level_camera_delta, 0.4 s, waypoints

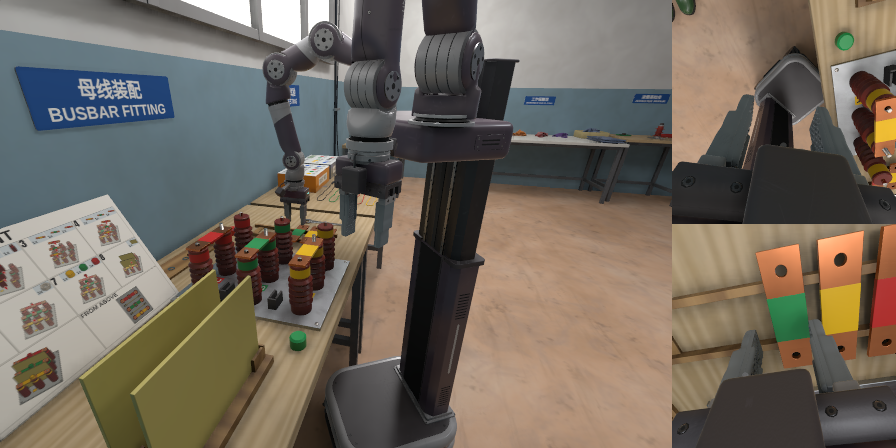R -142 434 1061, 0 100 0, 97 1 -26, 47. L 50 214 473, -1 100 -1, -77 0 64, 56. Base. Camera 1351, 0 39 92, 100 -1 0

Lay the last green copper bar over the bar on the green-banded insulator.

R506549500 L500500500 B500500500
